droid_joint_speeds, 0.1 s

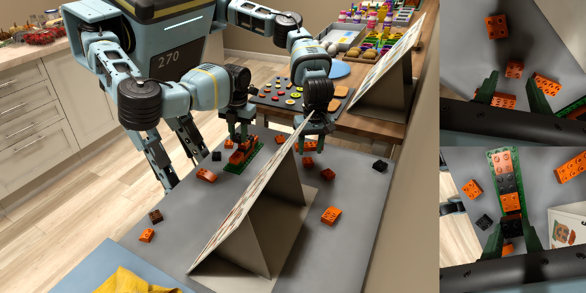R joints 101 24 -96 111 -105 83 -11, 400 -56 104, 0 1 -100, 99 17 0, 31. L joints 104 7 -104 55 91 -72 -1, 597 65 59, -1 0 -100, -75 -66 1, 48. Torso joints 433. Base. Camera 905 -692 652, -55 60 -58, 77 64 -8

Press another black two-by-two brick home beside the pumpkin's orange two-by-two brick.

[-0.04, -0.02, -0.04, -0.06, -0.08, -0.02, 0.05, 1.00, 0.00, 0.00, 0.00, -0.01, 0.00, 0.00, -0.01, 0.57, 0.000, 0.000, 0.000, 0.00]
